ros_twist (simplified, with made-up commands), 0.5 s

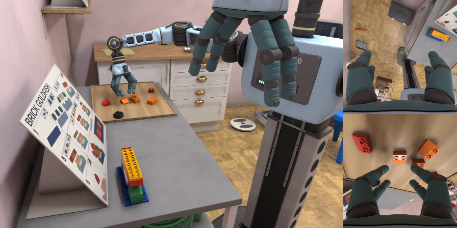R 321 -616 69, -3 30 -95, -100 -9 0, 43, tips 19 -30 131, 19 30 131, -19 30 131, -19 -30 131. L 559 164 406, 0 0 -100, 0 -100 0, 112, tips 19 66 131, 19 -66 131, -19 -66 131, -19 66 131. Base. Camera 837 367 511, -56 -69 -45, -79 61 4

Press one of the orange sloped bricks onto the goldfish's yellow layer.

right_twist: {linear: {x: -0.001, y: 0.001, z: -0.047}, angular: {x: -0.01, y: -0.01, z: 0.00}}
right_gripper: {position: 0.039}
right_thumb: {thumb_x: 0.000, thumb_y: 0.001, thumb_z: 0.002}
right_index: {index_x: 0.000, index_y: -0.003, index_z: 0.000}
right_middle: {middle_x: 0.000, middle_y: -0.002, middle_z: 0.000}
right_ring: {ring_x: 0.000, ring_y: 0.002, ring_z: 0.000}
left_twist: {linear: {x: 0.000, y: 0.000, z: 0.000}, angular: {x: 0.00, y: 0.00, z: 0.00}}
left_gripper: {position: 0.112}
left_thumb: {thumb_x: 0.000, thumb_y: 0.000, thumb_z: 0.000}
left_index: {index_x: 0.000, index_y: 0.000, index_z: 0.000}
left_middle: {middle_x: 0.000, middle_y: 0.000, middle_z: 0.000}
left_ring: {ring_x: 0.000, ring_y: 0.000, ring_z: 0.000}
cmd_vel: {linear: {x: 0.000, y: 0.000}, angular: {z: 0.000}}
